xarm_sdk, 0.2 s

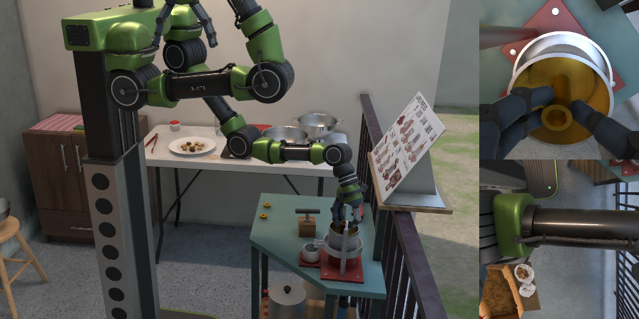R 237 -246 1569, 0 0 -100, 100 0 0, 126, tips 0 -75 146, 12 74 147, -12 74 147. L 676 -31 954, -6 3 -100, 72 -69 -6, 14, tips 0 17 144, 12 -13 146, -12 -15 147. Base. Camera 607 -1381 1762, -18 90 -40, 98 20 -1
right.set_servo_cartesian([237.1, -245.6, 1569.0, -179.9, 0.0, 90.0])
right.set_gripper_position(850)
right.move_thumb(0.0, -74.8, 145.6)
right.move_index(11.5, 73.6, 146.7)
right.move_middle(-11.5, 73.6, 146.7)
left.set_servo_cartesian([676.3, -30.6, 953.6, -176.7, 1.2, 46.1])
left.set_gripper_position(94)
left.move_thumb(0.0, 17.0, 144.2)
left.move_index(11.5, -12.8, 145.9)
left.move_middle(-11.5, -15.2, 146.5)
base.move(0.0, 0.0, 0.0)

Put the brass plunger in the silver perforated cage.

right.set_servo_cartesian([236.7, -245.6, 1569.2, -179.9, 0.1, 90.0])
left.set_servo_cartesian([676.7, -30.5, 952.8, -176.6, 1.2, 46.1])
left.set_gripper_position(101)
left.move_thumb(0.0, 18.7, 144.3)
left.move_index(11.5, -14.5, 146.0)
left.move_middle(-11.5, -16.8, 146.6)
